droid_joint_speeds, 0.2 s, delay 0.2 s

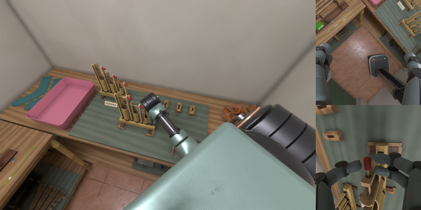R joints 5 5 97 -11 -90 -128, 492 -326 171, 20 -27 -94, -56 76 -34, 19, tips 0 -19 130, 12 17 130, -12 17 131. L joints 35 113 113 -54 87 -74, 387 399 720, 39 -19 -90, -16 -98 14, 126, tips 0 75 145, 12 -74 147, -12 -74 147. Torso joints 902. Base. Head -38 52. Camera 112 -45 877, 49 -38 -78, -61 -79 0

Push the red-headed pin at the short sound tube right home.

[-0.16, 0.10, 0.16, 0.08, 0.04, -0.01, 0.84, 0.000, 0.000, 0.000, 0.000, 0.000, 0.000, 0.000, 0.000, 0.000, 0.01, 0.00, 0.01, 0.00, 0.01, 0.01, 0.00, 0.000, 0.000, 0.000, 0.000, 0.000, 0.000, 0.000, 0.000, 0.000, 0.000, 0.000, 0.000, 0.00, 0.00, 0.00]
